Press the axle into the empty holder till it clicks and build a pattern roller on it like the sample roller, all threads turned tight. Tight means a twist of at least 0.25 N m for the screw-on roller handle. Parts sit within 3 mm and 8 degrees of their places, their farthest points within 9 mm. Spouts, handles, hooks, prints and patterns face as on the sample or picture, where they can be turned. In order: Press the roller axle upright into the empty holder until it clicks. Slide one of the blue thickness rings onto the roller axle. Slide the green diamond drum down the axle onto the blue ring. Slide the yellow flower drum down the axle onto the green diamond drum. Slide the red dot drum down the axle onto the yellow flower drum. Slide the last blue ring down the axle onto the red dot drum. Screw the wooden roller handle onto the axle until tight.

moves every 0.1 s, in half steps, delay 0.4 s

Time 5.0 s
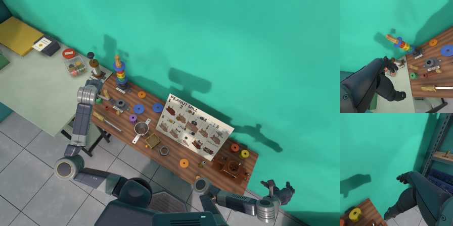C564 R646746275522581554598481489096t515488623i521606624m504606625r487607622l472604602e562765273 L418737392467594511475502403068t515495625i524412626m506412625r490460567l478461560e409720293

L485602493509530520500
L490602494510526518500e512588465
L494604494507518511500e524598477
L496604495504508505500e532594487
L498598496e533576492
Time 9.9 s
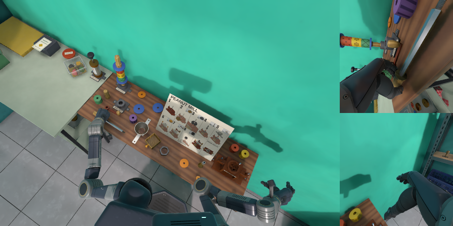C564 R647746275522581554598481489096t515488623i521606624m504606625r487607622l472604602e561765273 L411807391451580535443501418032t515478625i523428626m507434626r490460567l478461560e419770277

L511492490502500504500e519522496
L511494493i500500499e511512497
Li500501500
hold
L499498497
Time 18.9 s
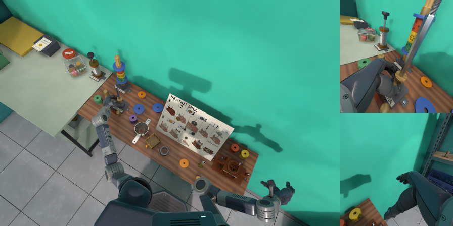C564 R646746276522581554598481489096t515488623i521606624m504606625r487607622l472604602e561765273 L440793414563565543557500418023t513472624i524434626m506434625r489457556l478458551e444783298

Lt500501500i500499500m500499500
L496490495503500499500t500502500i500498500m500498500
L490488489t500503500i500497500m500497500
L483488482t500504500i500496500m500496500
L479480470t501510500i500490500m500490500r500500503l501502502
L480472457t502516500i499483500m500483500r500501504l500501502
L496468443499498502500t502522500i499478500m500477500r501503504l501502505
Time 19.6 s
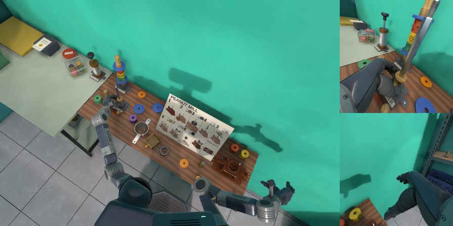C564 R646746276522581554598481489096t515488623i521606624m504606625r487607622l472604602e561765273 L439792413562565543556501417027t513474624i524433625m506433625r489457556l478458551e444783297

L515466434t501524500i500475500m500474500r500501505l500500504
L540468436t500519500m500482500r500500504l500501503
L561474439497500501500t500510499i500492499r500500504l500500502
L580486451497498501500r500500502e535528467
L593494464r500500502l501500502e537526471
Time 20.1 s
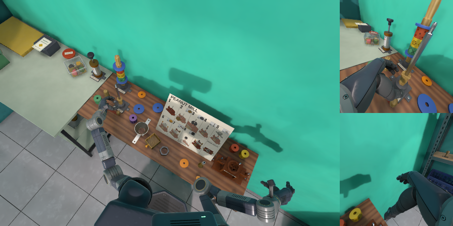C564 R646746276522581554598481489096t515488623i521606624m504606625r487607622l472604602e561765273 L436785403561566544557501418069t515495625i524410626m506410626r490460560l478460555e444787291

L602502481500500500500
L604510496
L601518511499500502500l500500501
L598522524499498502500
L593528532
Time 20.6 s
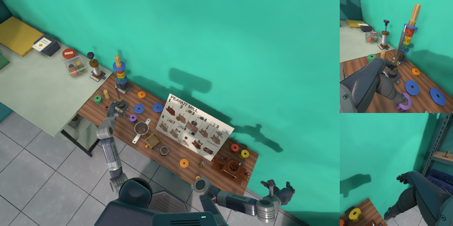C564 R647746275522581554598481489096t515488623i521606624m504606625r487607622l472604602e561765273 L455781390560567544559500419096t515509624i524399626m506397626r490459565l478461558e454794283

L590532537500498500500
L585536541e507492530
L578540544499498502500
L565542543
L555540537500498500500
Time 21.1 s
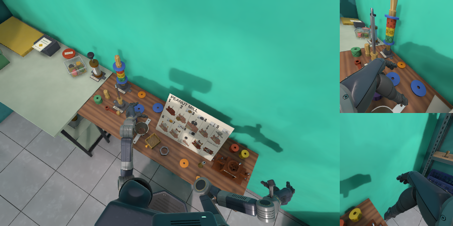C564 R647746276522581554598481489096t515488623i521606624m504606625r487607622l472604602e561765273 L482788396559568544560500420096t515509624i524399626m506397626r490459566l478461559e461795286

L536534525
L521526515500498500500
L508514505
hold
L499500497
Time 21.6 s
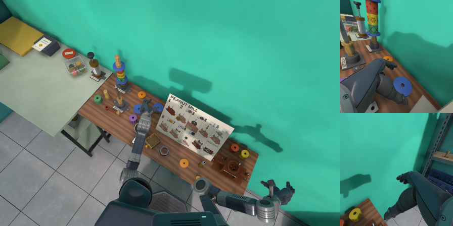C564 R647746276522581554598481489096t515488623i521606624m504606625r487607622l472604602e561765273 L500799408558568544561500421096t515509624i524399626m506397626r490459566l478461560e463793294

hold
hold
Li499498499m500507500
Lt500501500i496497499m499530494
Lt500503499i493496498m499552472
Li493495498m500548456
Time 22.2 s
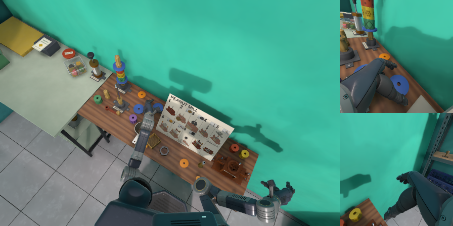C564 R647746276522581554598481489096t515488623i521606624m504606625r487607622l472604602e561765273 L502802409558568545561500421096t515509624i524399626m506397626r490459566l478461559e464793294

Lm501527458
Lm501508480
Lm501502493
Lm500500496
Lm500500496
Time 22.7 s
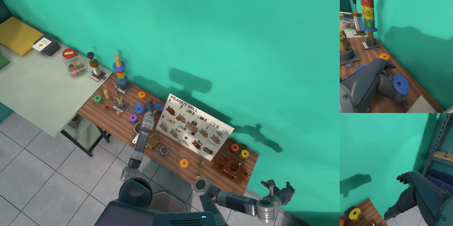C564 R647746276522581554598481489096t515488623i521606624m504606625r487607622l472604602e561765273 L502802409558568545561500421071t515512623i516396624m505455584r490459566l478461560e464793294

Lt501492501i500503501
L503508499t501484501i500511501
L503520502t500484501i500511501
L505522503t500487500i500513500
L504518500t500486500i500512500
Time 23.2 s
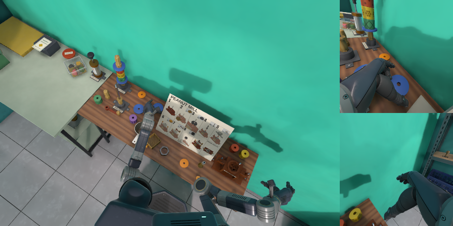C564 R647746276522581554598481489096t515488623i521606624m504606625r487607622l472604602e561765273 L502802409558568545561500421069t515510623i515395624m506456575r490459566l478461560e464793294

L503508499502498501500t500493500i500513500
Lt500493500i500512500
Li500505500
hold
Lt500491499i500508499m500500497r500500498l501500498
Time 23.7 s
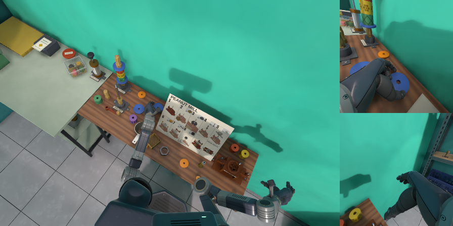C564 R647746276522581554598481489096t515488623i521606624m504606625r487607622l472604602e561765273 L503807410557568545562500421036t516487624i515416625m506456574r490459566l478461560e465793294

Lt500486499i501513499r500500497
Lm500500497l501500497
Lm500500497r500500497
Lm500500497r500500497l501500498
Lm500500497l500500498
Lm500500497r500500497l500500498
hold
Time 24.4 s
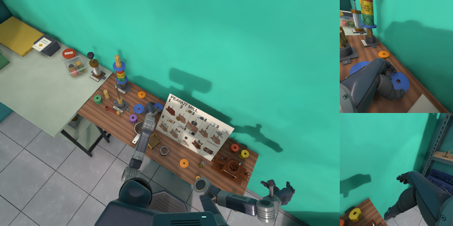C564 R647746275522581554598481489096t515488623i521606624m504606625r487607622l472604602e561765273 L503807410557568545562501422035t515488625i515418626m506456571r490459563l479460557e465793294

Lm500500497r500499497l500499498
L501500498
Lm500500497r500499498l500499498
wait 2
L497480498m500499499r499499499l500499499
L490456496
L477426495e482488517
L466410490500498500500e475484522
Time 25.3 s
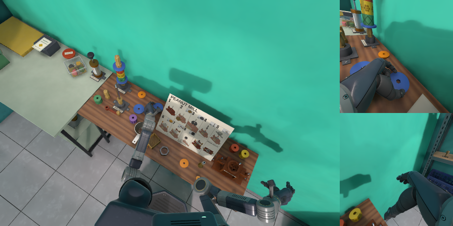C564 R647746275522581554598481489096t515488623i521606624m504606625r487607622l472604602e561765273 L503807410557568546562501422035t516487625i515418626m506456564r490459557l478459552e465793294

L457402490
L450400490
L444400491
L443404493500498500500
L438406494e462462535
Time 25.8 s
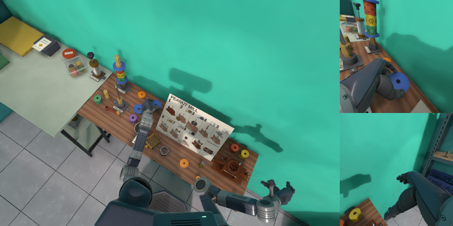C564 R647746276522581554598481489096t515488623i521606624m504606625r487607622l472604602e561765273 L497791409557569546563500422036t515487625i515418626m506455563r490458556l478458551e461790298

L435406495e457458535
L431410497e460456534
L429414500500498500500e461452532
L422420503
L418426507
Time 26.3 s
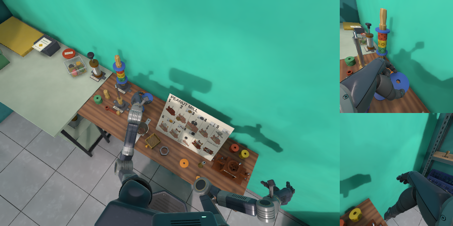C564 R647746276522581554598481489096t515488623i521606624m504606625r487607622l472604602e561765273 L481765408556569547564500423036t515487625i515418626m506455563r490458556l478458551e452781307

L411436510
L409446514502498501500
L414464517
L425482514e473470502
L449502510500498500500
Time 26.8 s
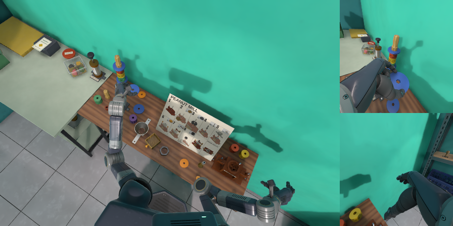C564 R646746276522581554598481489096t515488623i521606624m504606625r487607622l472604602e561765272 L460743409556569547564500423036t515487625i515418626m506455563r490458556l478458551e441767314

L472514504
L491510499
hold
L501498498
hold
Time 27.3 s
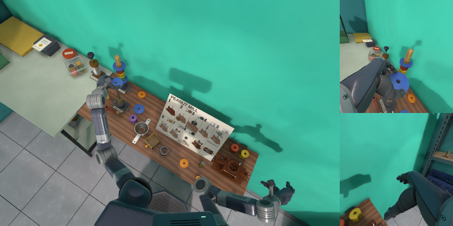C564 R646746276522581554598481489096t515488623i521606624m504606625r487607622l472604602e561765273 L441738414555569548565500424036t515487625i515418626m506455563r490458556l478458551e436761315

hold
L500498496
L501500494
L501504494
L502506497
L501508498
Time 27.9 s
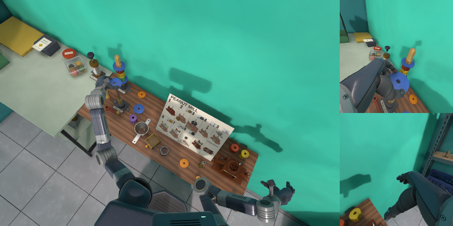C564 R646746276522581554598481489096t515488623i521606624m504606625r487607622l472604602e561765273 L440740414555569548565500424036t515487625i515418626m506455563r490458556l478458551e436762315

L501510498
L499510497
L500508496
L500508496
L500510496
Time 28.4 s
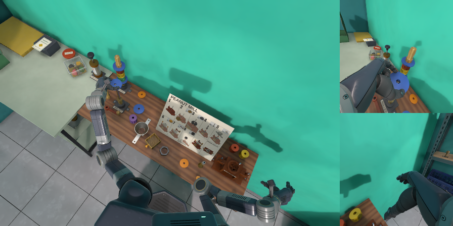C564 R646746276522581554598481489096t515488623i521606624m504606625r487607622l472604602e561765273 L440742414555569548565500424036t515487625i515418626m506455563r490458556l478458551e436764314

L499510497
L501508498
L501506498
hold
hold
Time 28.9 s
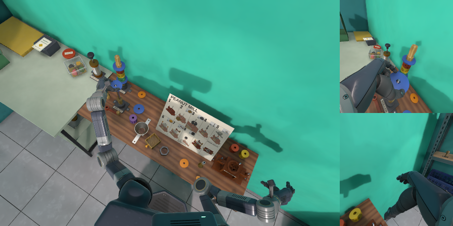C564 R646746276522581554598481489096t515488623i521606624m504606625r487607622l472604602e561765273 L440745414555569548565500424036t515487625i515418626m506455563r490458556l478458551e437766313

L500500496
L500516496
L499538497
L499560497
L499574497e515540469
L500580496e516542467
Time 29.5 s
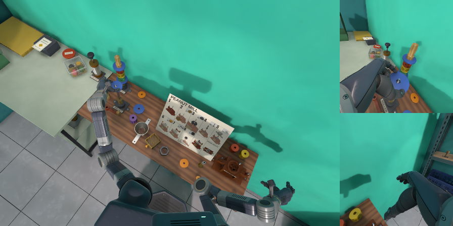C564 R646746276522581554598481489096t515488623i521606624m504606625r487607622l472604602e561765273 L440747414555569548565501424036t515488625i515418626m506455563r490458556l478458551e438767312

L500582496e519540469
L501582498e522536472
L501578498e521530473
L502560497e515522479
L500536496
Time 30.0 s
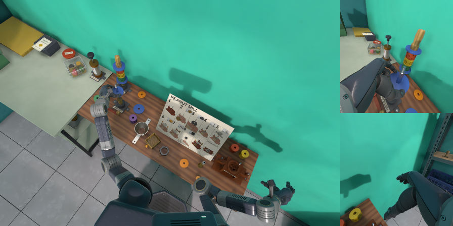C564 R646746276522581554598481489096t515488623i521606624m504606625r487607622l472604602e561765273 L440766414555569548565501424036t515488625i515418626m506455563r490458556l478458551e442778305

L499514497
hold
hold
hold
R501514510506486501500t500508501i500492501m500492500r500492500l500494503 Lt500489499i500510499m500500501
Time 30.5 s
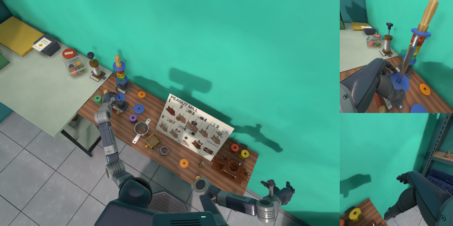C564 R646746276522581554598481489096t515488623i521606624m504606625r487607622l472604602e561765273 L440782414555569548565501424036t515488625i515418626m506455563r490458556l478458551e446783300

R502530527513472506500t500512501i500488501m500488500r500488500l500491505 Lt500500501i500499501m500501505r501501502l500500502
R503548544514466508500t500507501i500493501m500488500r500488500 Lt500513500i500487500m500501509r501502507l501503505
R502560560514466508500t500505500i500496500m500495500r500495500l501495502 Lt500518500i500483500m500499508r500502509l501502505
R503564575514466508500t500504500m500499500r500497500 Lt500519498m500500506
R507564582514466508500t500519501i500490501m500497500e499512490 L499496497t500508498m500500504r500499503l500500502
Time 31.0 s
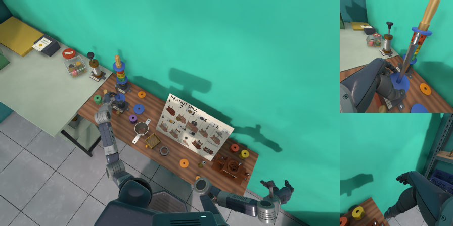C564 R646749279515579560599483498088t515495624i521598626m504599625r488599622l472599605e563766272 L440782414555569548565500424036t516488625i515418626m506456564r490458557l478458551e446783300

R514564584513468510500t500503500i500499500m500499500e511504497 L492490490t500501499m500501502r500500502l500500502
R515564585511468512500t501517500i500492500m500493500e523502500 L481484481501498498500r500500501
R512566583511466512500t500492499i500503499m500500499l500498501e531502500 L466482474501490498500l500500502
R508570578511466512500m500501500e536502499 L453482473503482499500
R500572561510468514500l500499501e535504496 L437490480503478499500
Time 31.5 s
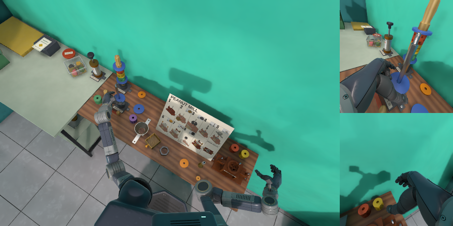C564 R647766300487571569595490529067t515509625i521589626m504592625r488593622l473594607e563770269 L439782413555569548565500424062t516506624i515401626m506456574r490460566l478460557e445782300

R493568545509468513500l500501500e539504494 L424500490501476498500
R491556530509466513500 L418514503501474498500
R492542516506468513500 L417524512503474499500
R497522505504482509500 L422532520503474499500
L430538525503474499500
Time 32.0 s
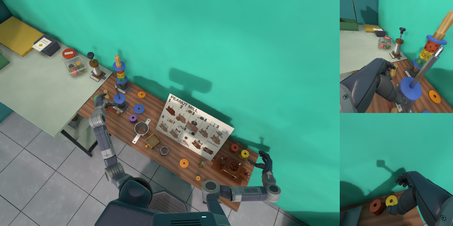C564 R646785319457561566582497557075t515502624i521592625m504592625r488593622l473593608e573771269 L424779409547567557577500436062t515506624i515401626m506456574r490460566l478460559e444783297

L444540526503474499500
L462540526503474499500
L483536520503474499500
L497528512503476499500
L501514506503484499500
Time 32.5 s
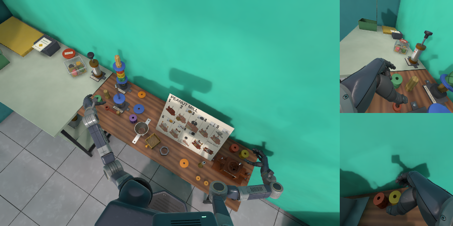C564 R645790321443555561573500568076t515502624i521592625m504592625r488593622l473594608e580770268 L404789415533565568590500456062t515505624i515401626m506456574r490460566l478460559e443781301

hold
hold
hold
hold
hold
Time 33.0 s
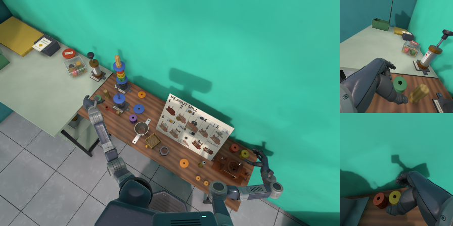C564 R645790321443556561573500568076t515502624i521592625m504592625r488593622l473594608e580770268 L401795419522564574596500471062t515505624i515401626m506456574r490460566l478460559e447781303

R502500497
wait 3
Li500499500m500500501
Lt500502500i502498499m499499511
Lt500504500i505496499m499491532
Lt500506499i507495499m499462547
Li504493498m501441537
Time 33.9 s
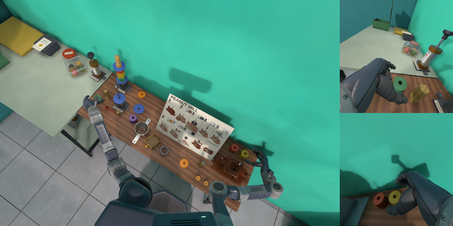C564 R645790321443556561573500568076t515502624i521592625m504592625r488593622l473594608e580771268 L401795419522564574596500471062t515505624i515401626m506456574r490460566l478460559e447781303

Li504494498m501454517
Lm501472502
Lm501489500
hold
hold
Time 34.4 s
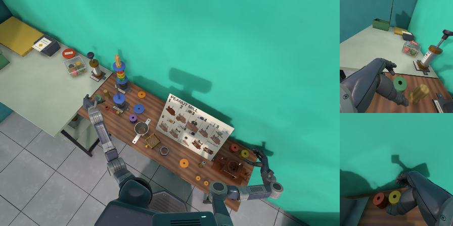C564 R645790321443556561573500568076t515502624i521592625m504592625r488593622l473594608e580771268 L401795419522564574596500471096t515512623i522397625m506405626r490460566l478460559e447781303

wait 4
L502508501t500494502i501500500m500502500
L504520505498502499500t500484502i500509500m500511500
L506528509t500485501i500509500m500511500
L505530510i500508499m500511500e497496505
L505524508t500493499i500508499m500511500
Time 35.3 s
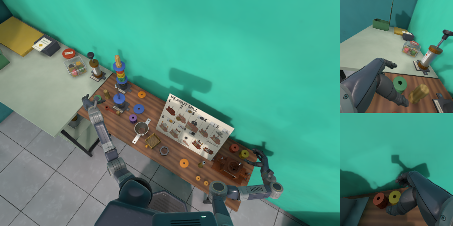C564 R645790321443556561573500568076t515502624i521592625m504592625r488593622l473594608e580771268 L401795419522564574596500471096t515512623i524398626m507394626r490460566l478460559e447781303

L502514504t500489500i500510500m500511500
L502504501t500487500i500511500m500512500
Lt500489500i500512500m500512500
Lt500496500i500507500
Lt500498499i500502499m500502499r500500499
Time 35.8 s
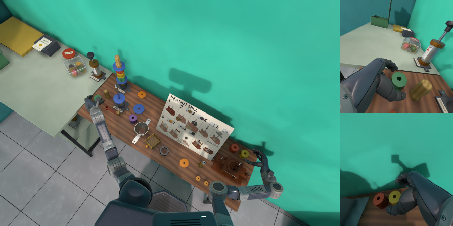C564 R645790321443556561573500568076t515502624i521592625m504592625r488593622l473594608e580771268 L402803422523564573596499470067t515494624i524412625m507411626r490460566l478460559e447781305

Lt500490498i500502499m500502498r500500497l501500498
Lt501482497i499505499m499505498
Lt501484498i499506500r500500497l501499497
Lt501484497i499510499m500510498r500500497
Lr500500497l500500498
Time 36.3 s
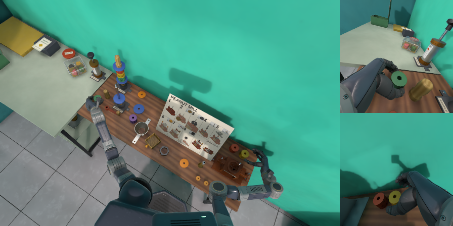C564 R645790321443556561573500568076t515502624i521592625m504592625r488593622l473594608e580771268 L402804422523564573596499470047t515484624i524423625m507422625r490460566l478460559e447780305

Lt501484497r500500497l500500498
L499494497r500500497l500500498
L500476496502506501500
L501452494502512501500t502483497r500499497l500499498
L507426485500512500500
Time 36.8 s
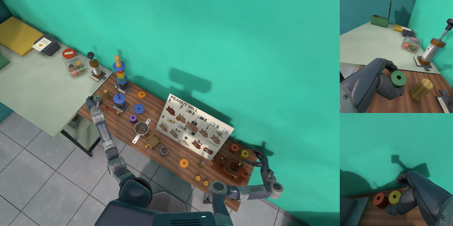C564 R645790321443556561573500568076t515502624i521592625m504592625r488593622l473594608e580771268 L402804422523564573596499470045t515482624i523423625m507422625r490460561l479460555e447780305

L512408477500512500500
L519398474500514500500r500499499l500499498
L523394474500514500500e477484500
L530394479500514500500
L534394483500514500500r499498499
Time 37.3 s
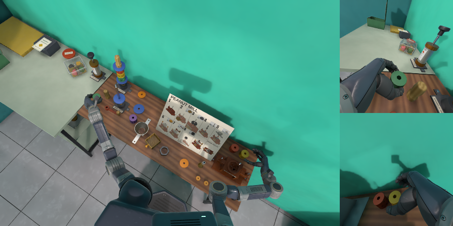C564 R645790321443556561573500568076t515502624i521592625m504592625r488593622l473594608e580771268 L403792420528564571593500464045t515482624i524423625m507422625r490459557l478459552e444780304

L540396489500514500500
L545398493500514500500
L553402495500514500500e483460527
L560406498500514500500e486458529
L569414496500514500500e495460530
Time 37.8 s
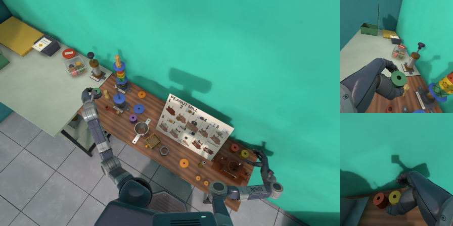C564 R645790321443556561573500568076t515502624i521592625m504592625r488593622l473594608e580771268 L411764415537564567588500452045t515482624i524423625m507422625r490458556l478458551e439774306

L575426497501514498500e503466530
L575446497500514500500
L566468496500514500500
L545492495500514500500
L524508496501512498500
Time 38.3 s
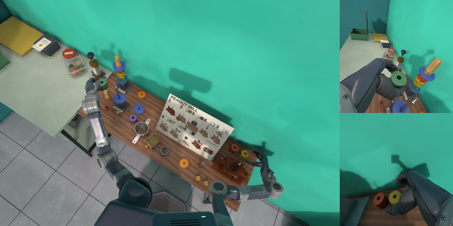C564 R645790321443556561573500568076t515502624i521592625m504592625r488593622l473594608e580770268 L427740414545565562581500441045t515482624i524423625m507422625r490457556l478458551e437763314

L509508496501508498500
hold
hold
hold
L502502497502502501500
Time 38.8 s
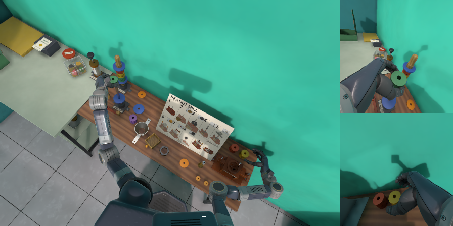C564 R645790321443556561573500568076t515502624i521592625m504592625r488593622l473594608e580771268 L440736414552564556573500432045t515482624i524423625m507422625r490457556l478458551e439763316

L502506497
L500506496502502501500
L500506496
L500508496
L502510497
L501510498
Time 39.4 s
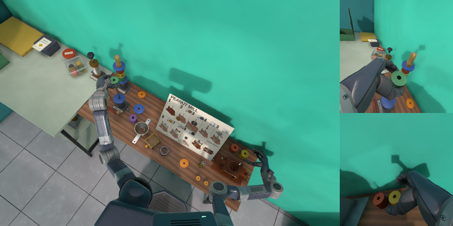C564 R645790321443556561573500568076t515502624i521592625m504592625r488593622l473594608e580771268 L441737414553564556572500431045t515482624i524423625m507422625r490457556l478458551e439764315

L501508498
L500508496
L500508496
L499508497
L499508497
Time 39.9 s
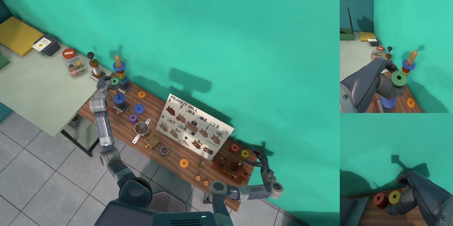C564 R645790321443556561573500568076t515502624i521592625m504592625r488593622l473594608e580771268 L441740414553564556572501430045t515482624i524423625m507422625r490457556l478458551e440767314

L500506496
hold
hold
hold
Lm499508499
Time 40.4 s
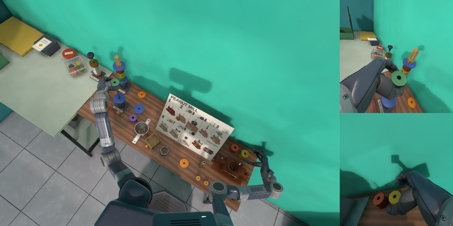C564 R645790321443556561573500568076t515502624i521592625m504592625r488593622l473594608e580771268 L441743414553564556572501430045t515482624i524423625m507422625r490457556l478458551e440768313

hold
hold
hold
L502514497
L502536497
L500558496e509532475
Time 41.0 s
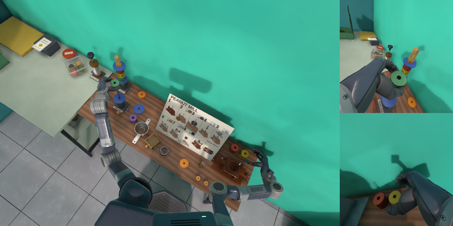C564 R645790321443556561573500568076t515502624i521592625m504592625r488593622l473594608e580771268 L441743414553564556572501430045t515482624i523423625m506422626r490457556l478458551e440769313

L500570496
L500576496
L500578496
L500578496
L500576496
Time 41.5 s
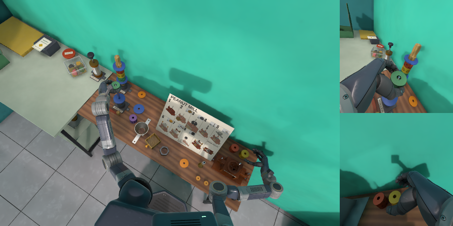C564 R645790321443556561573500568076t515502624i521592625m504592625r488593622l473594608e580771268 L441753414553564556572501430044t516482624i523423625m506422626r490457556l478458551e443775308

L500556496t500483497
L499534497
L500514496
L500502496
hold
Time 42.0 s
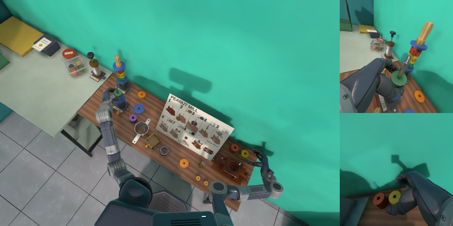C564 R645790321443556561573500568076t515502624i521592625m504592625r488593622l473594608e580771268 L441774414553564555572501430044t516482624i523423625m506422626r490457556l478458551e448784301

hold
Ri500501500
Rt500496500i501504500m500502500r500493499l500499500
Rt500492500i502508500m501507500r500468490l502481503
Rt500489499i502509500m502511500r502451467l505456492
Rt500490499i502509499m502511500r503459451l507447466
Rl504467451
Rl502490464 Lt499484497m501509498
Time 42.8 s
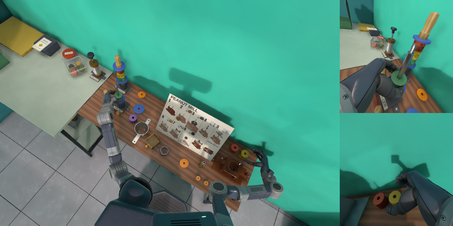C564 R645790321443556561573500568080t515499624i522595625m504593625r488588621l473592608e580771268 L441777414553564556572501430044t515482624i524422625m506422626r490457556l478458551e449784300

Rl499502484
Rm500501500r500500498l500502496
R501504498t500509501i500492501m500492500r500500495l500501497 Lt499492499i500505499m500504499
R503512502i500489501m500488500 L499498497499500502500t500499500i499500500m499500500
R504520505501498498500t500508501i500489500m500489500 Lt500501500i500498500m499499500
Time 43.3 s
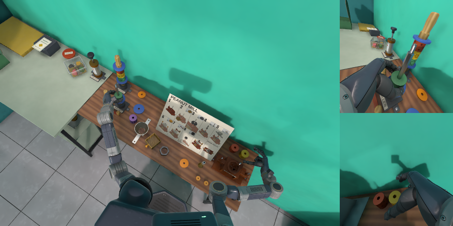C564 R645790321443556561573500568096t515488623i524606624m506606625r490540571l479538563e580771268 L441777414553564556572501430044t515482624i524423625m507422626r490457556l478458551e449784300

R504522505t500506500i500496500m500495500 L500498496501500498500t500503500i500497500m499497500
R503518502t500506501i500499500 Lt500504500i500496500m500496500
Rt501520501i499492501m500492500r500501498l500500498 L499496497500500500500t500509500i500493500m500493500r500501502l500501501
Rt500507501i500497501m500497500r500501500l501500500 L495492492t500516500i500486500m500486500r501503503l501503503
Rt500515499i500492500m500492499r500501498l500500498 L488486485502500501500t499514500r500501505l500501504
